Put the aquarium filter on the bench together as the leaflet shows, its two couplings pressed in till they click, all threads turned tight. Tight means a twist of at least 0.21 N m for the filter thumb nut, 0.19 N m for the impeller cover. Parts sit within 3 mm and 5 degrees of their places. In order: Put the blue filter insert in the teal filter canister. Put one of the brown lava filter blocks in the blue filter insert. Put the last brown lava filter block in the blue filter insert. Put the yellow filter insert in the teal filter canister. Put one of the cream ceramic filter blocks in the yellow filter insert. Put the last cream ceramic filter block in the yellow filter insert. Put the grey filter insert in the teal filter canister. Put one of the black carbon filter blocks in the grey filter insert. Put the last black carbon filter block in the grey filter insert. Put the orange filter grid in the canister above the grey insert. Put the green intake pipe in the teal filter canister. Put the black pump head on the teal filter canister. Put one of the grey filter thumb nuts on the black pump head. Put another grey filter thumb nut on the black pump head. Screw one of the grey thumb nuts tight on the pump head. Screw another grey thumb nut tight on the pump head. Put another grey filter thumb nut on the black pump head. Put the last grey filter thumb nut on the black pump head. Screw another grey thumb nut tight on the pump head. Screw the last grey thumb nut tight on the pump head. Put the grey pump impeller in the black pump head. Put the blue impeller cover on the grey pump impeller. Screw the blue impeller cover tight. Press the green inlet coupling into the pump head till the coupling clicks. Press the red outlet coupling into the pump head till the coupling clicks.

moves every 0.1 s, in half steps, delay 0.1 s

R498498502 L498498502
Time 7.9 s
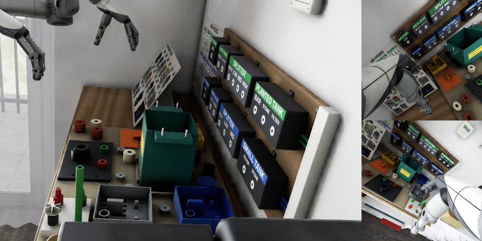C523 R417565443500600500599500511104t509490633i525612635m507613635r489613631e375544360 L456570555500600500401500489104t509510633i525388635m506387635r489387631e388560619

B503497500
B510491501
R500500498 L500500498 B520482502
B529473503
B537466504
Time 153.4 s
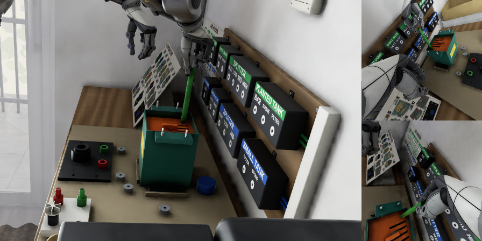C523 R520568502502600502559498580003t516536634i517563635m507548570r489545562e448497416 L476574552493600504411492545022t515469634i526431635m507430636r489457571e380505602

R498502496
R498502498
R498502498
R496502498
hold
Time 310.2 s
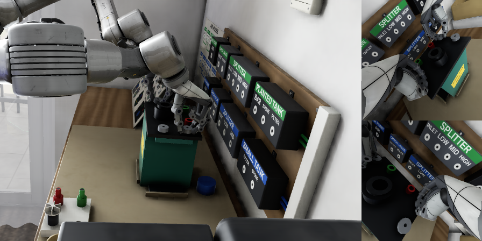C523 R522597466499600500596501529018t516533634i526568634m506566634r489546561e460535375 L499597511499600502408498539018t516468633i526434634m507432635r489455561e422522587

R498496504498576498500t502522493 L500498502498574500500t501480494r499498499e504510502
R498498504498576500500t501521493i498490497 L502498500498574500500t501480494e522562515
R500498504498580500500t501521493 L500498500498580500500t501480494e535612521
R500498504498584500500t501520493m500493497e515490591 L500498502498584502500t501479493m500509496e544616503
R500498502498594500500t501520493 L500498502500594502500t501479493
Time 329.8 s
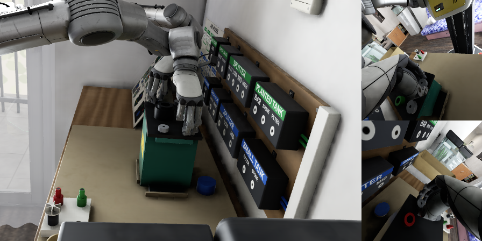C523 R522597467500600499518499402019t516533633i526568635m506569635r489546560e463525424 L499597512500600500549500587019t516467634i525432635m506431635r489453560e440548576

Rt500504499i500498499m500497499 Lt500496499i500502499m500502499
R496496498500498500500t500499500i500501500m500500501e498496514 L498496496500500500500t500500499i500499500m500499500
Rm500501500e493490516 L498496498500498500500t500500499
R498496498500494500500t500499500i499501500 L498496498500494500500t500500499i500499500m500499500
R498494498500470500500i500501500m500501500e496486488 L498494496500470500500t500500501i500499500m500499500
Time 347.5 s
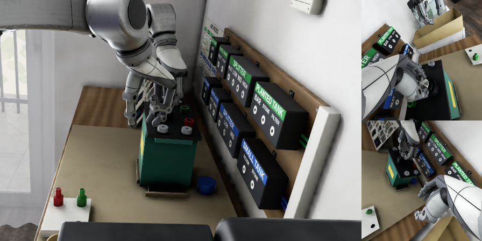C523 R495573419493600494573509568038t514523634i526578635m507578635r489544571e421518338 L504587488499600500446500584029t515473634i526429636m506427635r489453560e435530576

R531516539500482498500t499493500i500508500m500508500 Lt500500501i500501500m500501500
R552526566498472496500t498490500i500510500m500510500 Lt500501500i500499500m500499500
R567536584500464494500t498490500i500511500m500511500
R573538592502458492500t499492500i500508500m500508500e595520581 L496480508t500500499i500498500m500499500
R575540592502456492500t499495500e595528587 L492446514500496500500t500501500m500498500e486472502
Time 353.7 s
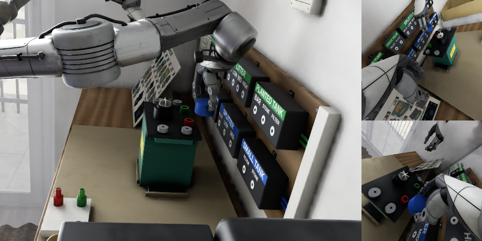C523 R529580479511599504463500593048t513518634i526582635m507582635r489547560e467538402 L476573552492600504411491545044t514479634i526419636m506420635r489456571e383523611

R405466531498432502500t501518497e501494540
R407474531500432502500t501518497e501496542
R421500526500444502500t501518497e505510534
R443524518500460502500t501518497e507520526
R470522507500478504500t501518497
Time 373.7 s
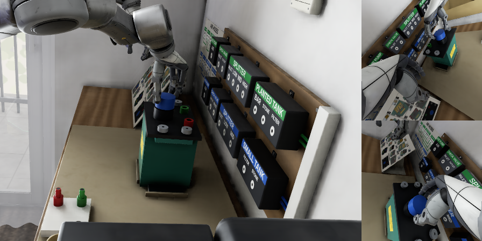C523 R504584488501600498550501587059t512513634i526588636m506588636r489544571e456516387 L476573552492600504411491545044t514479634i526419636m506420635r489456571e384523611

R500500494500408502500
R498498498500398504500
R496498500500392504500
R494500500500392504500
R494502500500400504500e520534621
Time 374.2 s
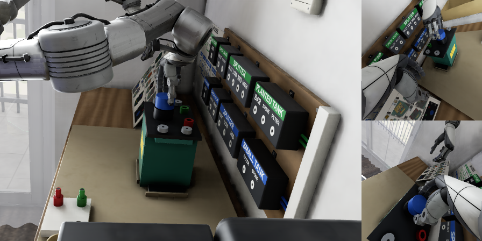C523 R505584488502600499463501593059t512513634i526588636m506588636r489544571e467538395 L476573552492600504411491545044t514479634i526419636m506420635r489456571e384523611

R494504500498412504500
R494502500498446502500
R494502498498480502500
hold
hold
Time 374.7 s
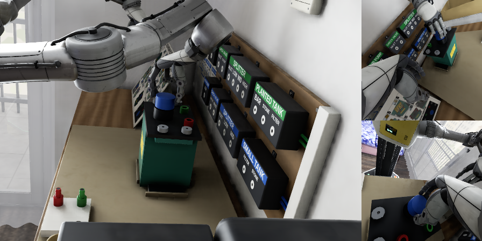C523 R504585488500600500415500553059t512513634i526588636m506588636r489544571e469544415 L476573552492600503411491545044t514479634i526419636m506420635r489456571e384523611

R498498498t500501500i499498500m500498500
R498498500500502500500t501505500i499495500m500495500 L498498500
R498498500500504500500i500495500m500495500
R498498496500508500500t500500499i500495500m500494500
R496498496500534498500t500501500i500499500m500499500e501492464
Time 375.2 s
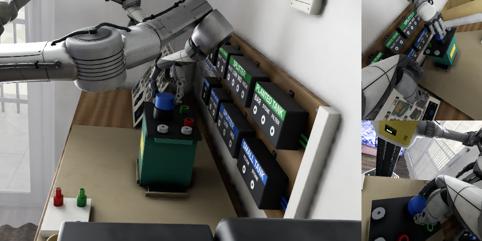C523 R504585488500600499416500554053t513515634i525584636m506584636r489544571e469544415 L476573552492600503411491545044t514479634i526419636m506420635r489456571e383523611

R496498498500564498500t500506500i500498500m500498499r500500499
R498498496502586498500t501512499i500497499m500497498r500500497
R498498496502602498500t501512499i499495499m500495499e481468399
R496498496502608500500t501513499i499493499m500494499r500500497
R496496498504606498500t500511499r500500497e464432431
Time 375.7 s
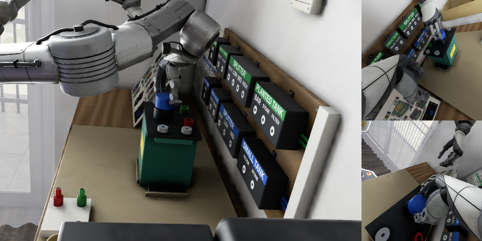C523 R505585488501600498465502593049t513517634i526583635m506582635r489544568e467538395 L476573552492600504411491545044t514479634i526419636m506420635r489456571e383523611

R496496498504598498500t500511499r500500497e461416461
R494498498504590498500t500512498r500501497
R494498498502588498500t500512498r500501497e468422509
R494498498502586498500t500512498r500501497e481450519
R494498498502588498500t500511499r500501497
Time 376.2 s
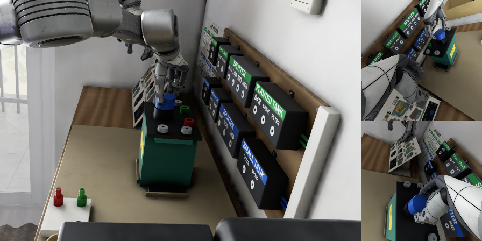C523 R505585488499600499553501585049t513517634i526583635m506582635r489545564e457517387 L476573552492600504411491545044t514479634i526419636m506420635r489456571e384523611

R494498500500596498500t500511499
R496498500500604498500t500511499i499492499r500501499
R496498500498608498500t500511499r500501499e501474594
R496498500498608498500t500511499
R498498500498608498500t500511499e494482618
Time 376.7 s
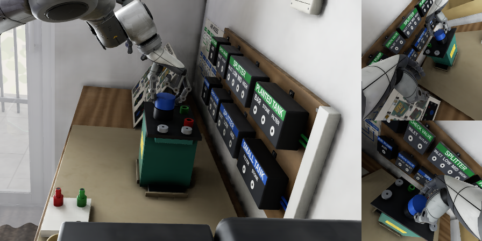C523 R505585488499600500600501509049t513518634i526583636m506582635r489546560e456510401 L476573552492600504411491545044t514479634i526419636m506420635r489456571e384523611

R498498500498606498500t500511498
R496496500496600498500t500512498i499493499
R496496500496586500500t500512498
R496496500498550500500t500512498
R496496500498518498500t500512499
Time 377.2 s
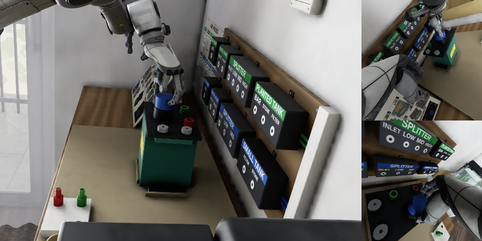C523 R505585488500600500566501424049t513517634i525582636m506582635r489546560e454509427 L476573552492600504411491545044t514479634i526419636m506420635r489456571e384523611

Rt500511499
Rt500511499
Rt500509499i500495499m500496499
R498496500500498500500t500503500i500498500m500498500
Rt500499500i499500500m500501500
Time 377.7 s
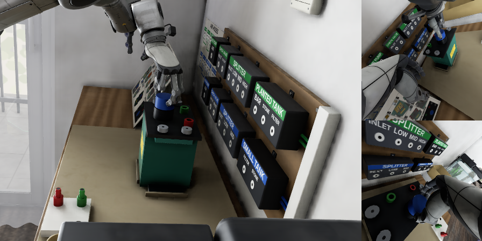C523 R505585488500600500560500420049t513518634i526583636m506582636r489546560e454509430 L476573552492600504411491545044t514479634i526419636m506420635r489456571e384523611

R498496498500496500500i499500500
R498496498500490500500t500499500i500501500e498496500
R498494498500466500500t500499500m500501500
R498492498500436500500t500497500i500503500m500503500
R498496496500414500500t499496500i500503500m500504500
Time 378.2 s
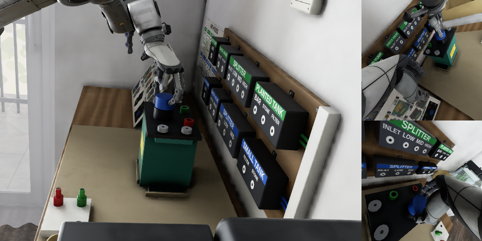C523 R505584488500600499574499433053t513515634i525585636m506585636r489546560e454507427 L476573552492600503411491545044t514479634i526419636m506420635r489456571e384523611

R498498496502400500500t500497500e509506400
R498500496502394502500t500499500r500498504
R496500498502392502500t500501500r500497507e507526392
R498498498504392502500r500497507
R498498496504394502500m501500500r500499506e505536414
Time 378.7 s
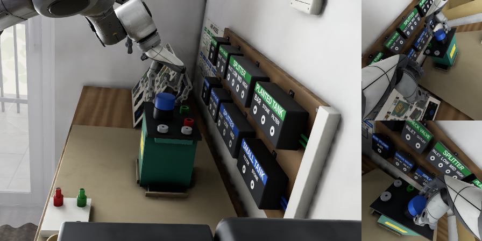C523 R504584488500600498597501523059t512513634i525588636m506589636r489544565e456509401 L476573552492600504411491545044t514479634i526419636m506420635r489456571e384523611

R498498496504400500500r500500504
R498498496504406500500r500501503
R500498498502410502500
R500498498502414502500r500500501e533584483
R498498498502412502500
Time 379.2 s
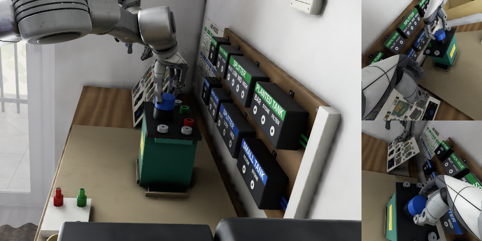C523 R504584488501600498541501591059t512513634i525588636m507589636r489544571e457518386 L476573552492600504411491545044t514479634i526419636m506420635r489456571e384523611

R500500494502404502500
R498498498502396504500
R496500500500392504500
R494500500500394504500
R494502500498402504500e516524625
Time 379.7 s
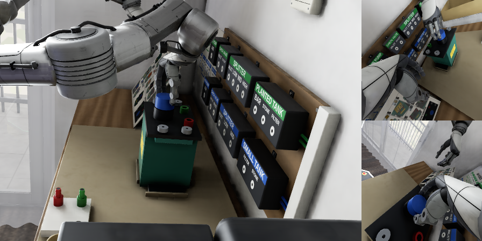C523 R505584488502600500450501587059t512513634i525588636m507589636r489543571e467540396 L476573552492600504411491545044t514479634i526419636m506420635r489456571e384523611

R494504498498416502500
R494502498498452502500
R496502496498484502500
hold
R496498496
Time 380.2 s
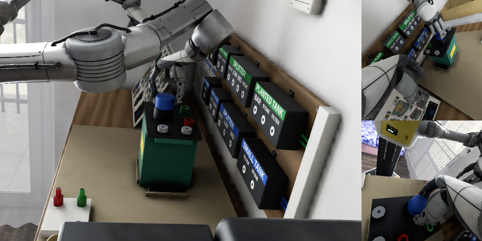C523 R505585488500600500415500553059t512513634i525588636m507589636r489543571e469544415 L476573552492600504411491545044t514479634i526419636m506420635r489456571e384523611

hold
Rm500499500
R496498498500502500500t501504500i500496500m500496500
R498498498t501505500i500495500m500494500
R498500498500504500500i500495500m500494500
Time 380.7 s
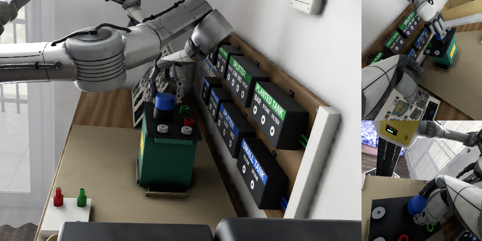C523 R504585488500600500415500553055t513515634i525586636m507586636r489543571e469544415 L476573552492600503411491545044t514479634i526419636m506420635r489456571e383523611

Rt500500499i500499500m500498500
R496498498500522500500t500504499i500498499m500499499r500500499
R496498498500552500500t501509499i500496499m500497499r500500497e500492444
R496498494500578498500t501513499i500495499m500496498r500500497
R496496494502598498500t501512499r500500497
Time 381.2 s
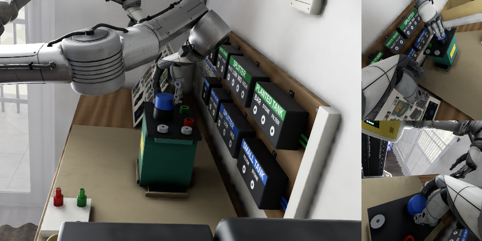C523 R505585488500600498433501575050t513516634i526582635m507581635r489543569e469543409 L476573552492600503411491545044t514479634i526419636m506420635r489456571e384523611

R496496496502606498500t501513499i499494500m500495499r500500497e475462401
R494498498502608498500t501512499r500500497
R494498498504602498500t500511498i499493499r500500497e462422445
R494498498504594498500t500512498r500501497e461410477
R494498498502588498500t500512498i500494499r500501497
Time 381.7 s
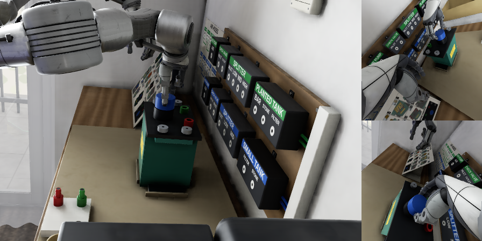C523 R505585488500600498524502597048t513517634i525582635m507581635r489544564e462529386 L476573552492600504411491545044t514479634i526419636m506420635r489456571e383523611

R494498500502588498500t500512499r500501497
R492498500502590498500t500512499r500501498
R492498500500594498500t500512499
R494498502500602498500t500511499r500502499e502470570
R496498502500608498500t500510499m500493499
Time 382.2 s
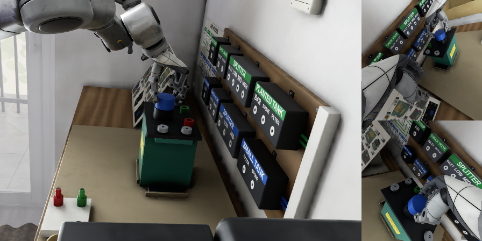C523 R505585487499600500590501544048t513518634i526583635m507582635r489545561e456514390 L476573552492600504411491545044t514479634i526419636m506420635r489456571e384523611

R496498502498608498500t500511498i499493499e499472608
R496498502498608498500t500511498
R498498502498608498500t500511498
R498498502496602498500t500511498m499494498e492502616
R496498502496592498500t500512499e485500610
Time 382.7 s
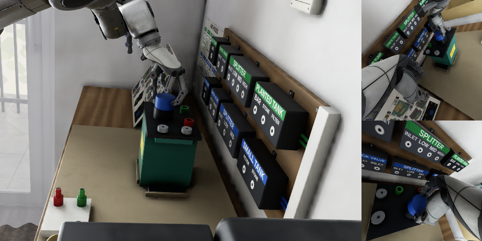C523 R505585487499600501585501447049t513517634i526582635m507581635r489547560e455508416 L476573552492600504411491545044t514479634i526419636m506420635r489456571e384523611

R496496502498562498500t500512499m500495499
R498496502498526500500t500512499
Rt500511499
Rt500510498
Rt500510499
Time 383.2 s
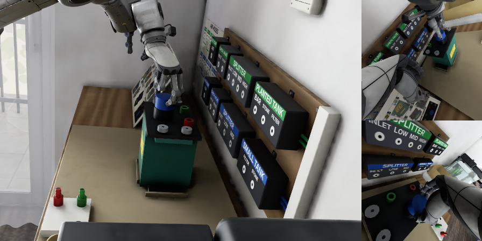C523 R504585488500600500560500420049t513518634i526583635m507582635r489547560e453508431 L476573552492600504411491545044t514479634i526419636m506420635r489456571e384523611

Rt500504500i500497500m500497500
R500496500500498498500t500500501i500501500m500501500
R500496500500496498500t500499500
R500496500500494500500i500501500
R500496498500474500500t500499500i500501500m500501500e501494484
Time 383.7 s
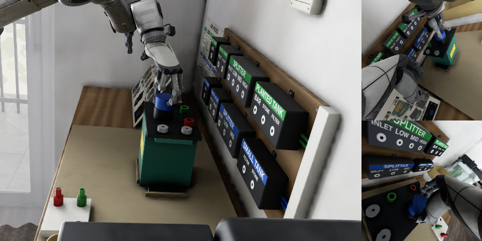C523 R505585488500600499561499421052t513516634i526584635m507584636r489547560e453508431 L476573552492600504411491545044t514479634i526419636m506420635r489456571e384523611

R498494498500446500500t500498500i500502500m500502500
R496494496502420500500t499496500i500503500m500504500
R496496496502402500500t500497500i500503500e509500402
R496498496502394502500t500499500r500499503
R498498498502392502500r500499505e509524392
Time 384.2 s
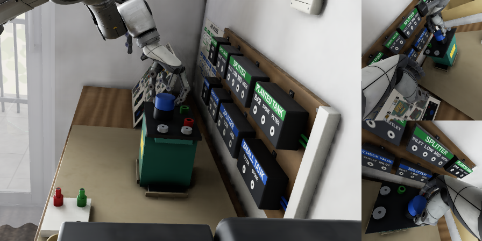C523 R505584488500600499597500476059t512513634i526588635m507588636r489547560e454505415 L476573552492600504411491545044t514479634i526419636m506420635r489456571e384523611

R498498498502392500500r500499506
R496498496502392500500r500499506
R498498496504398502500r500498505e504534430
R500498496504408502500r500498504
R500498498504412502500
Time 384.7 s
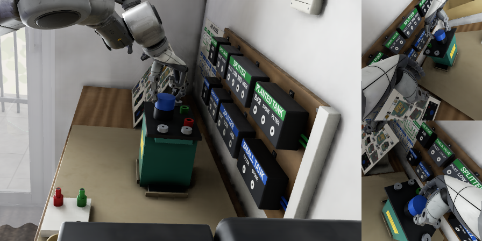C523 R504584488500600498573501568059t512513634i526588635m507588636r489544570e455512391 L476573552492600504411491545044t514479634i526419636m506420635r489456571e384523611

R498498498502414502500e529574477
R498498498502414502500e540600489
R500500496502408502500
R498498498502398502500
R496498498500392504500
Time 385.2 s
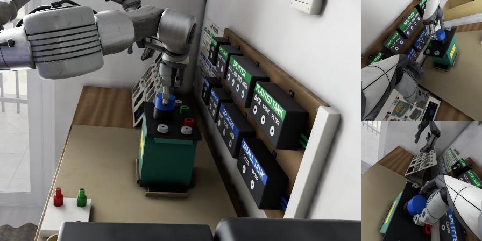C523 R505584488501600499497501600059t512513634i526588635m507588636r489543571e463531387 L476573552492600504411491545044t514479634i526419636m506420635r489456571e384523611

R496498500500392504500e531552607
R496500500500398504500
R494504500498408502500
R494504498498438502500
R494500498498474502500
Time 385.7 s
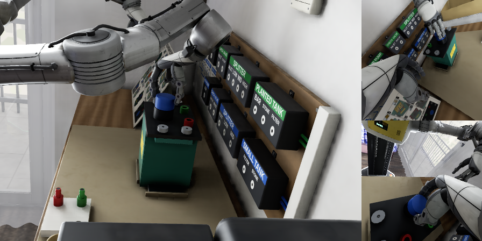C523 R505585488501600500419500558059t512513634i526588635m507588636r489543571e469544411 L476573552492600504411491545044t514479634i526419636m506420635r489456571e383523611

R494500496498494502500
hold
hold
hold
R498498498t500502500i500498500m500497500
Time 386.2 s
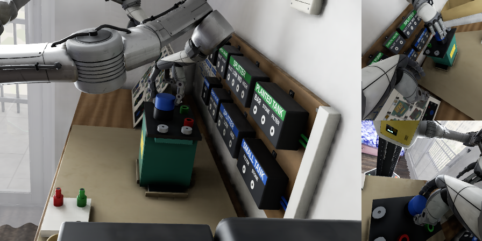C523 R504585488500600500415500553059t512513634i526588635m507588636r489543571e469544416 L476573552492600504411491545044t514479634i526419636m506420635r489456571e384523611

R498498498500502500500t501505500i500495500m500494500
R498498498500504500500i500495500
R498498496500510500500t500500499i500495500m500494500e500494498
R496498498500534498500t500502500i500499500m500498499e499492462
R498498496500562498500t500508499i500497499m500496498r500500499
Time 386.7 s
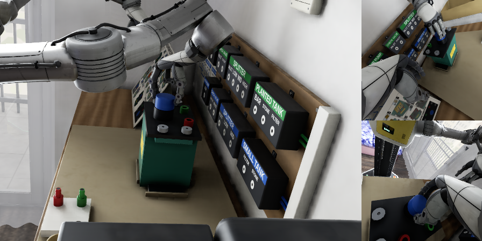C523 R505585488500600499419500559052t513515634i526583636m507582636r489543571e469544415 L476573552492600504411491545044t514479634i526419636m506420635r489456571e384523611

R498498494502586498500t501515498i499495499m500495498r500500497e491486402
R498498496502602498500t501515498i499494499m500494498
R496496496502608498500t501514498i499492499m500492498r500500497e471450407
R496496498504608498500t500514498r500500497
R494496498504600498500t500514498m500492499r500500497e461416459
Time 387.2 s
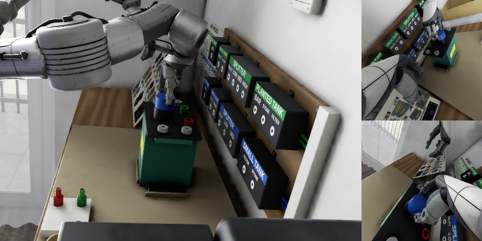C523 R505585488500600498495502600048t513518634i526582635m507581635r489543567e465536391 L476573552492600504411491545044t514479634i526419636m506420635r489456571e383523611

R494496498504590498500t500514498r500500497e462410489
R494496498502586498500t500514498r500501497
R494496500500586498500t500514498r500501497e477440525
R494498500500588498500t500514498e485452540
R494498500500594498500t500514498r500501498
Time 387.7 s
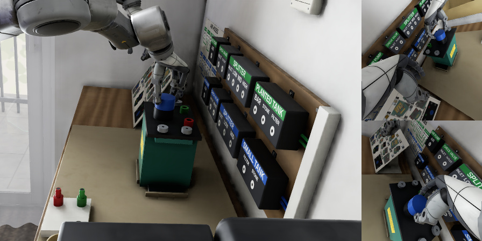C523 R505585488499600499566501575048t513517634i526582635m507581635r489544563e456515388 L476573552492600504411491545044t514479634i526419636m506420635r489456571e384523611

R494498500500604498500t500514498e498470576
R496496502500608498500t500514498r500501499
R496496502498608498500t500514498r500502499e494474612
R496496502498608498500t500514498
R498496500496608498500t500514498i499494499e492496622
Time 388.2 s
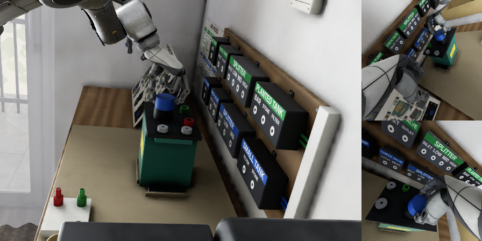C523 R505585488499600501598501479048t513517634i526581635m507581635r489546560e454506408 L476573552492600504411491545044t514479634i526419636m506420635r489456571e384523611

R498498500496602500500t500515498
R494496498496588500500t500515498m499490497
R494496498498552498500t500515498
Rt500514498
R494496496498504500500t500513498m499489497
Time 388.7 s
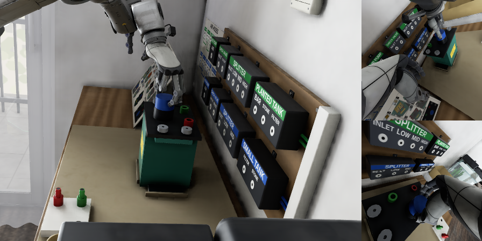C523 R505585488500600500561500421048t513518634i527581635m508583636r489547560e452507431 L476574552492600504411491545044t514479634i526419636m506420635r489456571e384523611

Rt500513498
Rt500514498
R494496496500506500500t500513498
R494496496500526500500t500513498
R494496496500542500500t500514498e499516544
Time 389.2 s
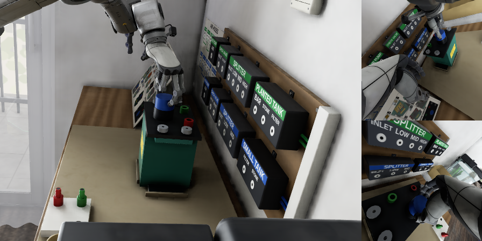C523 R505585488500600500560500420048t513518634i527581635m508583636r489547560e452507431 L476573552492600504411491545044t514479634i526419636m506420635r489456571e384523611

R494498498500532500500t501514498
R496496500500514500500t501514498
Rt501514498m499491498
Rt501514498
Rt501511499i499495500m500493499 Lt500498500i500502500m500502500
Rt500504500i500498500m500498500 Lt500496500i499503500
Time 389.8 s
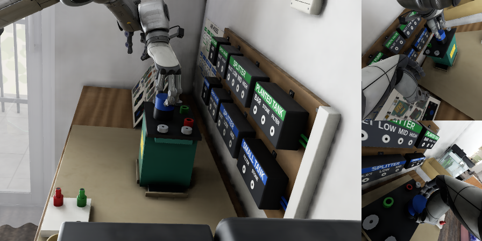C523 R505585488500600500543500410048t513517634i527582635m507581635r489547560e452509436 L476573552492600504411491545044t514479634i526419636m506420635r489456571e384523611

Rt500499500i500500499m501500500 Lt501492499i499505499m500503499r500500498
R500496498500502500500i500501500m500500499 Lt500499500i500501500m500501500r500500501
Rt500499500m500500499 Lt500502500i500499500m500499500r500500501
R498498498t500499500i500501500m500501500
Rt500497500i500503500m500503500
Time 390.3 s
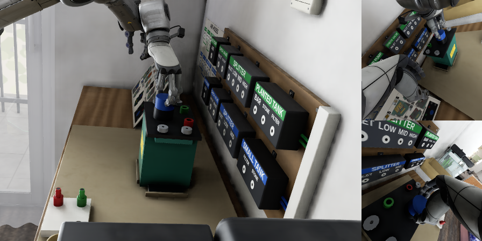C523 R505585488500600499542499409052t513515634i527583635m507584635r489547560e452509437 L476573552492600504411491545038t514476634i525422635m506421635r489456572e384523611

Rt499495500i500507500m500508500r500499503
Rt499495500i499507500m500508500r500497506
Rm500505500r500497507
Rt500499500r500498507
hold
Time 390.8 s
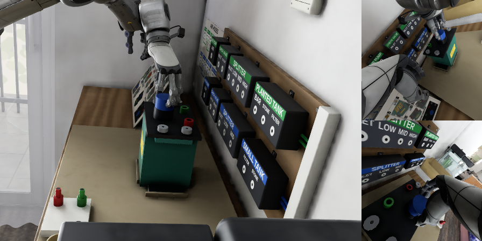C523 R505585488500600499542499409066t512510634i526591635m507592635r489544567e452509437 L476573552492600504411491545039t514477634i525422635m506421635r489456572e384523611

Rr500500503
hold
R498492498 L496500492
R498464496 L493512466500502498500
R496436490500494500500 L490526432500506498500
R491436462502472500500 L485536403500508498500
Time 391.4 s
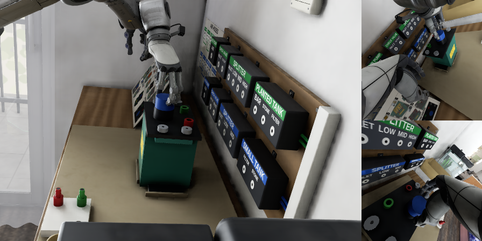C523 R505582488500600499542499409066t512510634i526591635m507592635r489543571e451507436 L476575549492600504411492546040t514477634i525422635m506421635r489456572e385523610

R488454432502450502500 L482544385500510498500e561498476
R487472414502440502500 L482548377498510498500
R487484412504436502500 L482550377498510498500
R485492415504434504500e482492357 L482552381498512498500
R485492417502434504500 L482550381496512496500
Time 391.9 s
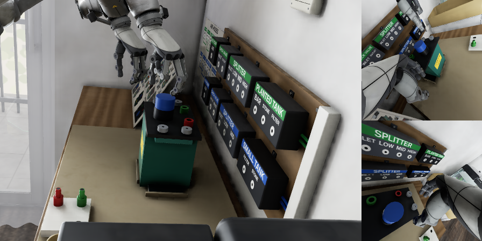C523 R502571471499600501577501436066t512510634i526591635m507592635r489543571e448497407 L472587519494600504416493553040t514477634i525421635m506421635r489456572e402524603

R485490417502436504500 L480550381496510496500
R485492413502436504500 L480550379496510498500e594534431
R485492411502434504500 L482550379496510498500e593536421
R487492414502434504500 L482550379498510498500
R487490416500436504500 L482550381498510498500
